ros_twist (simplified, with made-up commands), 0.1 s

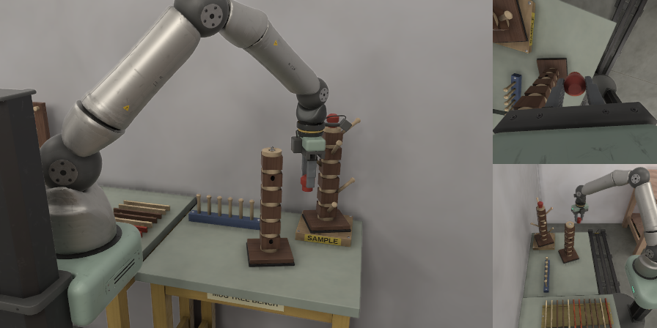R 411 -416 996, 0 -1 -100, -93 -38 0, 35. Base. Camera -635 -524 1391, 92 24 -32, 25 -97 1

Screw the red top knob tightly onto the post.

twist: {linear: {x: 0.086, y: 0.138, z: 0.189}, angular: {x: -0.03, y: 0.01, z: 0.16}}
gripper: {position: 0.025}
cmd_vel: {linear: {x: 0.000, y: 0.000}, angular: {z: 0.00}}
